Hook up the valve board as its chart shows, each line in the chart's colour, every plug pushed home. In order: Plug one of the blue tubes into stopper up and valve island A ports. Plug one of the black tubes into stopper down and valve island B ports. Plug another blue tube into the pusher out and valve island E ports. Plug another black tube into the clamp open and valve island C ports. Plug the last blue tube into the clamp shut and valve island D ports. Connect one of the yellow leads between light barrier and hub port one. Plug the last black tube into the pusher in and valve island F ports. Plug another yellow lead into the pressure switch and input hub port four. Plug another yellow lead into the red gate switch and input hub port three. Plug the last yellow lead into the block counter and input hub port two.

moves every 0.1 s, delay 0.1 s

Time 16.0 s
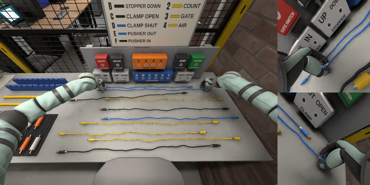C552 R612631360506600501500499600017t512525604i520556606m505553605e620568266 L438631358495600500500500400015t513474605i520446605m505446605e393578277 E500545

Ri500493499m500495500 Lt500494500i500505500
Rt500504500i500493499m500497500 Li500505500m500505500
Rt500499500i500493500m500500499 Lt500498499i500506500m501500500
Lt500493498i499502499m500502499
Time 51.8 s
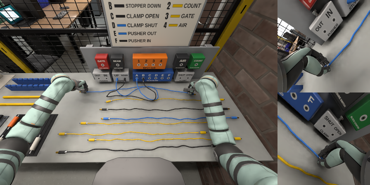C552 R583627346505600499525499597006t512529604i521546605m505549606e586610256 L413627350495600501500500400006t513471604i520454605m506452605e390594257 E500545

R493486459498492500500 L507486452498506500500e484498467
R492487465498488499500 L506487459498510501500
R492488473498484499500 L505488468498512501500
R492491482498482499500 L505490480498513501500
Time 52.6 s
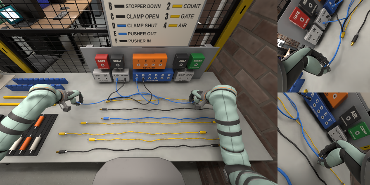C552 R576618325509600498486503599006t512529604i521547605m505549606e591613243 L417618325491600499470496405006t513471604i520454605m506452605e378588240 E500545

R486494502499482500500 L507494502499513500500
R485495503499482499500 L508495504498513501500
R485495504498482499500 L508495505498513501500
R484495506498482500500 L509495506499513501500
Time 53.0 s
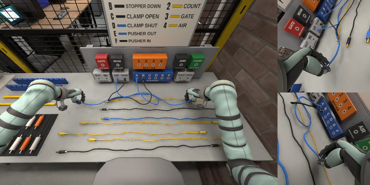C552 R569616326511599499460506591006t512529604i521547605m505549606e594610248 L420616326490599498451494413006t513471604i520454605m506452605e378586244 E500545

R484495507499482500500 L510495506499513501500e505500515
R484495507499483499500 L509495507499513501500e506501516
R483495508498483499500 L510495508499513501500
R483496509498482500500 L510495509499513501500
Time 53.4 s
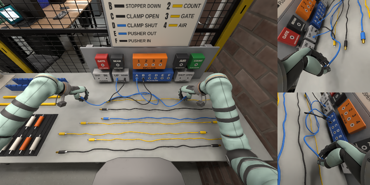C552 R562614329513599499436509577006t512529604i521546605m505549606e594607255 L423614329488599499435491425006t513471604i520454605m506452605e379585250 E500545

R483496510499482500500 L510496511499513501500
R482496511499482499500e488492521 L510496512498513501500
R482496513499483499500 L510496514499513501500
R482497515499483499500 L510497516499513500500
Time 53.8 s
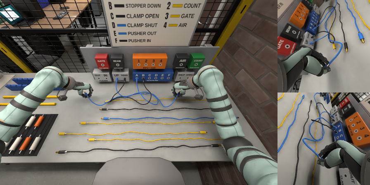C552 R554613334514599500418512556006t512529604i521546605m505549606e591603265 L428613334486599499421488440006t513471604i520454605m506452605e383583259 E500545

R483497517499482499500 L510497518499513501500
R483498521499482500500 L510497522499513501500
R483499524499483500500 L510499525499512501500
R484501527499484499500 L510501528499512501500
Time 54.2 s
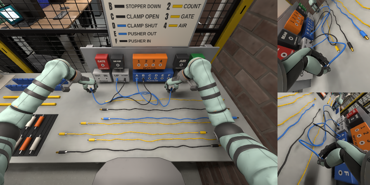C552 R547613343515599502406514531006t512529604i521546605m505549606e585597276 L432613343485599500411486457006t513471604i520454605m506452605e389582270 E500545

R486503529500486499500e472481527 L508502530500511501500
R491504525500491500500e475484521 L505504526500507501500
R495504519501495500500 L503505519
R498502510 L502502510
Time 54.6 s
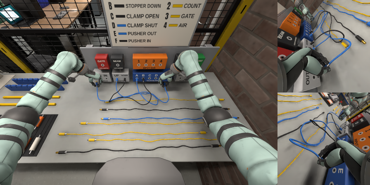C552 R541615355515599502402515511006t512529604i521546605m505549606e575589287 L435615355484599500405484472006t513471604i520454605m506452605e400579282 E500545

hold
L501498498501500500500
hold
hold
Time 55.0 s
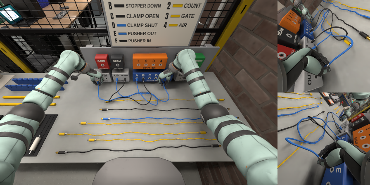C552 R540616358515599504402515509006t512529604i521546605m505549606e573587288 L436616358484599500405484473006t513471604i520454605m506452605e403578284 E500545

hold
R501499499
L501498499
R501498498
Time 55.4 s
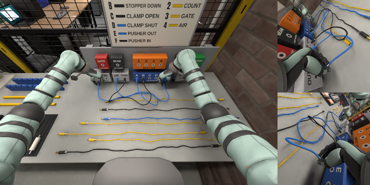C552 R540616358515599504402515509006t512529604i521546605m505549606e573587288 L436616358484599501405484472006t513471604i520454605m506452605e403578284 E500545

hold
L500498499
hold
R501498500500499500500 L499499500501503500500
R500499502500498499500 L497500501501508501500
R500500503501497499500 L496500501501511501500
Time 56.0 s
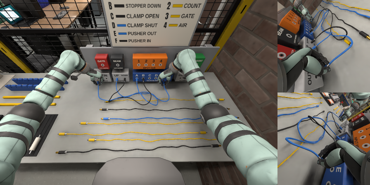C552 R540616358515599504402515509006t512529604i521546605m505549606e573587289 L436616359484599501405485474006t513471604i520454605m506452605e403578284 E500545

R500500503501496500500 L495501501501512500500
R499499503501496500500 L496500502501513500500
R499499503501496500500 L497499502501513501500
R500499503 L499499502501509501500
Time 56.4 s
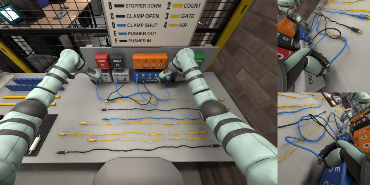C552 R540617360516599506401516503006t512529604i521546605m505549606e571585290 L434617360484599506402485492006t513471604i520454605m506452605e406576287 E500545

R501498504500499500500 L500498504500504500500
R501498505 L500498505
R500498505 L501498506
R500498505502500499500 L500498506502500501500
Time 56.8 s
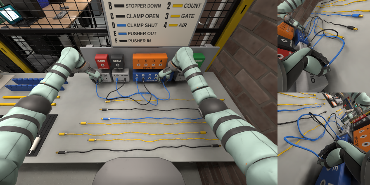C552 R540617362516599506401516501006t512529604i521546605m505549606e570582292 L433617362485599507401484501006t513471604i520454605m506452605e409574290 E500545

R501498506505499499500 L500497505505501501500
R502498505506499500500 L499497505506501500500
R502499506506500500500 L499498506506500500500
R502500507506499500500 L499499507507500500500
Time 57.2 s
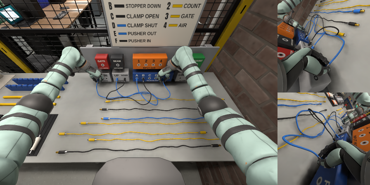C552 R540617366516598512401516501006t512529604i521546605m506549606e569581293 L433617366484598512401484501006t513471604i521454605m506451606e410573291 E500545

R502500508506499500500 L499499508507501500500
R503500508505500500500 L498500509505501500500
R504501507503500500500 L498500507
hold
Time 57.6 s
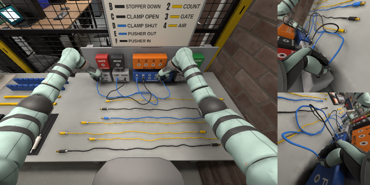C552 R541617369516597519401516501006t514530604i521547606m506550606e570582294 L433617369485597521401484501006t515470604i521452606m506450606e410575292 E500545

R502499505 L499499506
L499498506
R502499505
hold
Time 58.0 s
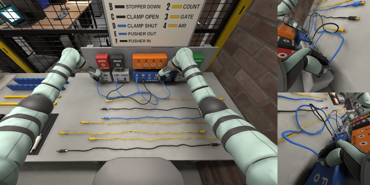C551 R541617369516597520401516501006t514531604i522548606m506551606e570582294 L432617369485597521401484501006t515469604i522451606m507449606e410575292 E500545

hold
R502499503t500516494i497490497m499489495 L499499503t499485494i496510496m498512495
R502499501t499506497i498497498m499496497 L499499501t498495498i498503498m499505497
R502499500t499495499i499505499m499503498 L499498500t498505500i499496499m499497498
R502496499t499491500i499508499m499506499 L499496499t498509501i500493500m499494499
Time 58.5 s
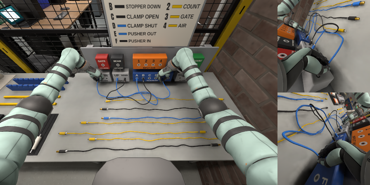C552 R541617368516597520401516500006t514531604i522549606m506551606e570583293 L432617368485597521401484501006t515469604i521451606m506449606e409575291 E500545

R502488495500501500500t499490501i499508500 L499487496501498500500t497510501i500492500m499494499
R502480489500502501500t499493501i499506500m500504500 L499480490500497500500t498507501i499494500
R503478480500507502500i499502500m500501500 L497478480500493499500t499503500i499497500m500499500
R506481474500512502500 L494481474500488498500i499500500
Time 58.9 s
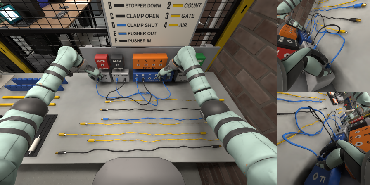C552 R541613365516597520401516502022t513522604i520557605m505557605e573584290 L432613365484596521401484499022t513478605i521443606m505443605e405575287 E500545

R508489474500514502500t500501500i500499500 L491489473500484497500t500499500
R509498477499516503500i500499500 L489497476500482496500
R511503480499517503500e510519481 L487502479500482496500i500501500e482512475
R512504481499516503500 L486503480500482497500e484511475
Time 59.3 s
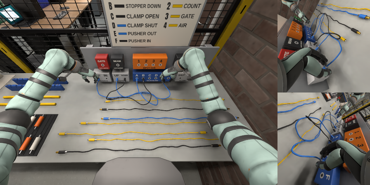C552 R544608355517597517403512523023t513522604i520557605m505557605e580592283 L428608355483597518404488476022t512478605i520443606m505443605e393579277 E500545

R512503481499516503500 L486503479499482497500
R513502480500516503500t500499500 L485502478499482497500
R514502479500516503500 L484502477500482497500
R514501479499516503500 L484501476500482497500
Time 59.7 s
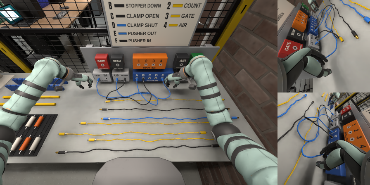C552 R549610347516598513412508546022t513522604i520557605m505557605e585600273 L422610346483598513414492450022t512478605i520443606m505443605e385582264 E500545

R514501479499517503500 L484501476500482498500
R514501480499517502500e506511479 L484501477500483498500
R514500480500516502500e504511479 L483500477500483497500e490502472
R513500479500516503500 L483500476500482497500e492501472
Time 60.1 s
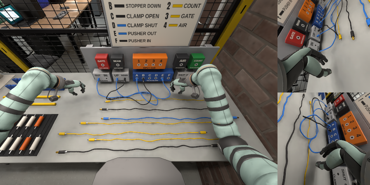C552 R555611338515599508426505568023t513522605i520557605m505557605e590605263 L414611336484598509430495429021t512478605i520443606m505443605e378582250 E500545

R513501479499516503500 L484500476499482497500e492499472
R514500479499516502500 L485500477499482497500
R513500480499516502500 L485500477500482498500
R513500481500516503500 L485500477500482498500
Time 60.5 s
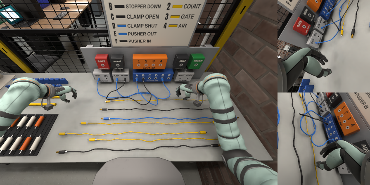C552 R561612329512599505445503584023t513522605i520557605m505557605e592609253 L407612326487599505453498412021t512478605i520443606m505443605e374582237 E500545

R512500481500516503500 L486500478500482498500
R511501480499517502500 L487500479500482498500
R511501481499517502500e496508482 L487501479499482497500e501503478
R511502482500516503500 L488502480499483497500
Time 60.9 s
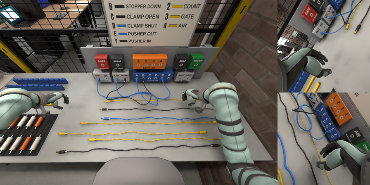C552 R566612321509600502468501595023t513522605i520557605m505557605e593612244 L400612316490599502479500402021t512478605i520443606m505443605e373582226 E500545

R509506483500515502500 L489506481500484498500
R508509485499513502500 L491508484500485498500
R505506491499508501500 L495505490500491499500
hold
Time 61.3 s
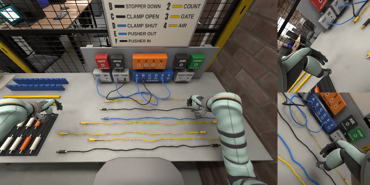C552 R570615313505600500491500600023t513522605i520557605m505557605e590615236 L395615308495600500504500400021t512478605i520443606m505443605e374584216 E500545

hold
hold
hold
B493496500
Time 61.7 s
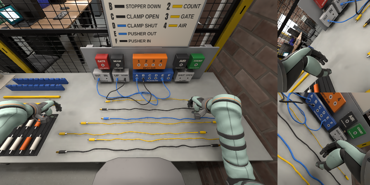C552 R570616313505600499493501600023t513522605i520557605m505557605e590615235 L395616308495600500506500400021t512478605i520443606m505443605e375584216 E500545

B480490500
B468485500
B458480500
B451476500
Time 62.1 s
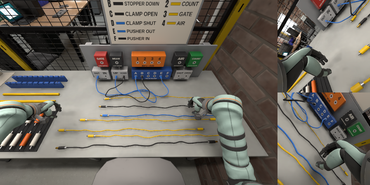C552 R571616311505600499493502600023t513522605i520557605m505557605e591615232 L395616306495600499506499400021t512478605i520443606m505443605e376584212 E500545

B448475500
B451476500
B457479500
R499500503500500500500 B466484500
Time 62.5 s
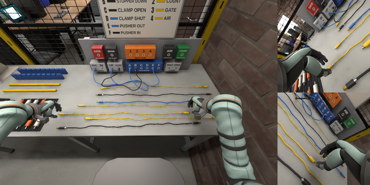C551 R570616313505600500493501600023t513522605i520557605m505557605e589616236 L395615308494600500506500400021t512478605i520443606m505443605e374584217 E500545

B478490500
hold
hold
hold
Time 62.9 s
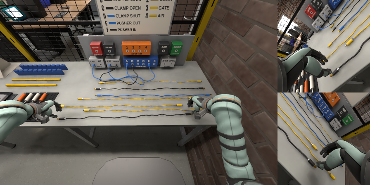C551 R570616314505600500493500600023t513522605i520557605m505557605e589616237 L395615309494600500506501400021t512478605i520443606m505443605e374585218 E500545

hold
hold
hold
hold
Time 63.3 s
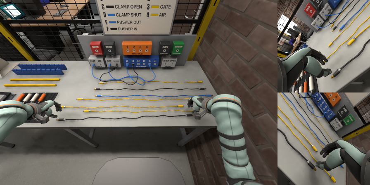C552 R570616313505600500493501600023t513522605i520557605m505557605e590615234 L395616307495600499506500400021t512478605i520443606m505443605e375584215 E500545

hold
hold
hold
hold
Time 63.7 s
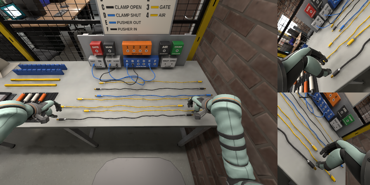C552 R570616313505600500493501600023t513522605i520557605m505557605e590615235 L395616308494600500506500400021t512478605i520443606m505443605e375584216 E500545

hold
hold
hold
R500508498 L501507497500503500500
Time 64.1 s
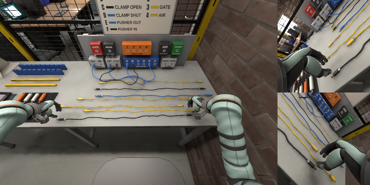C552 R570616313505600500493501600023t513522605i520557605m505557605e590615235 L395616308494600500506500400021t512478605i520443606m505443605e375584216 E500545

R499516497 L501516495500505500500
R499520496501501500500 L502520495500505500500
R499521496 L502520496500505500500
R500519497 L501518497501504500500
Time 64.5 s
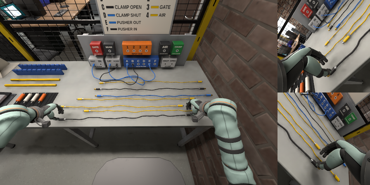C552 R570622312505600500494500600023t513522605i520557605m505557605e589616230 L395622306494600500500500400021t512478605i520443606m505443605e376587213 E500545

R500516498 L501516497
R500512499 L501512498500501500500
R500508499 L501507499
R501503499 L500503499
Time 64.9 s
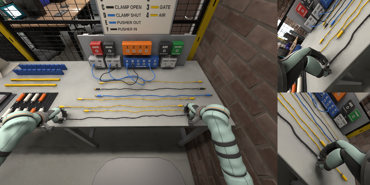C552 R570630312505600500494500600023t513522605i520557605m505557605e589617225 L395630306495600500496500400021t512478605i520443606m505443605e379590211 E500545

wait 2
Lt500501500
Rt500503500i500497500m500497500 Lt500497500i500504500m500503500
Rt500505500i500495500m500495500 Lt500494500i500506500m500505500
hold
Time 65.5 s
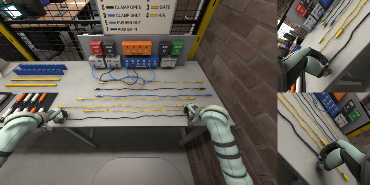C552 R569631312505600501494500600022t513522604i520557605m505556605e589617224 L395631306495600501496500400021t513477605i520443606m505444605e379590211 E500545

Rt500505500i500494500m500495500 Lt500494500i500507499m500505500
Rt500504500i500494500m500495500 Lt500494500i500508499m500505500
Rt500504500i500493500m500495500 Lt500495500i499507499m500505500
Rt500501500i499493499m501500500 Lt500500499i499506500m500500499
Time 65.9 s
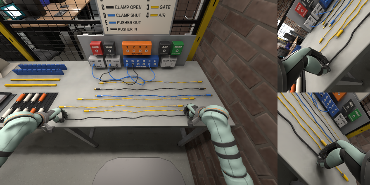C552 R570631312505600501494500600012t513527605i521553606m505551605e589617224 L395631306495600501496500400009t513471605i521449606m505449606e379590211 E500545

Rt500499499i499492499 Lt501491497i499505499m500505498
Ri499492499m500501499 Lt502484494i498508497m500509496
Rt500505499i499497499m500497499 Lt502477491i498510495m499511495
Rt501514497i499495498m499493498
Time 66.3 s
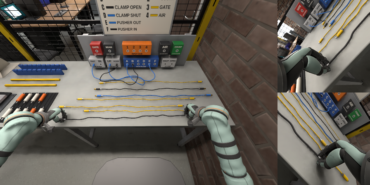C552 R570631312505600501494500600010t513527604i520548606m506551605e589617224 L395631306495600501496500400007t513470605i520451606m506450605e379590211 E500545

Rt502520493i498493496m499490496
R500499499t502520493i498491496 L501499499
R499493500500498500500i498490496m499490496 L502493500500502500500
R498485501500496500500 L504484501500504500500
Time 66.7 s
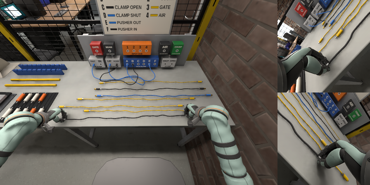C552 R569631312505600501494500600006t513530604i520547606m505549605e589617224 L395631306495600500496500400006t512469605i521452605m505450605e379590211 E500545

R495476505500493500500 L506476505500507500500e490488509
R492471508500489500500m500490495 L508471509500511500500e488484515
R490470512500486500500 L511469512500515500500e486480520
R489470515500484500500 L512470514500517500500e487480523
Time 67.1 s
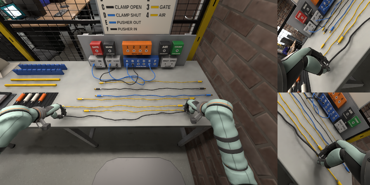C552 R567622314505600501483500598006t513530604i521547606m505549606e591615232 L398622308495600501485500401006t512469605i521452605m505450605e375585215 E500545

R489473515500483500500 L512473515500517499500e490483524
R490477514500485500500 L511476514500515499500e493486523
R494486508500491501500 L507485508500509500500
R499494501500497501500
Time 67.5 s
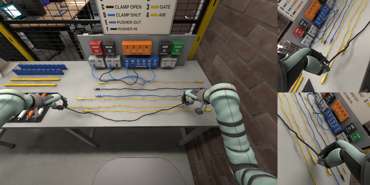C552 R562610321505600502460500591006t513530604i521547606m505549605e596610246 L403610314495600502461500408006t512469605i521452605m505450605e370577225 E500545

hold
R500499498 L501498498
hold
B502499500
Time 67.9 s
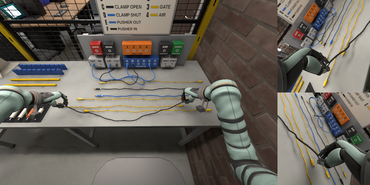C552 R562609321505600502457500590006t513530604i521547606m505549605e596609248 L403609315495600502459500409006t512469605i521452605m505450605e370576226 E500545

B511496500
B524491500
B537486501
B547483501
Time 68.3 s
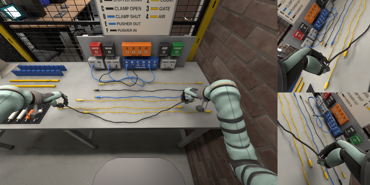C551 R562609322505600503457499590006t513530604i521547606m505549605e597609250 L404609316495600503459501409006t512469605i521452605m505450605e371577229 E500545

B552481500
B551480500
B547482501
B539486501
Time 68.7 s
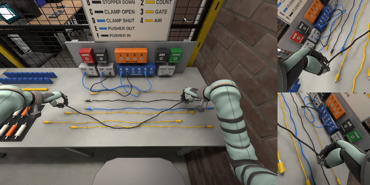C552 R561610321504600502457500590006t513530604i521547606m505549605e596609246 L403610315495600501459499409006t512469605i521452605m505450605e370576225 E500545

B527490500
B512495500
hold
hold
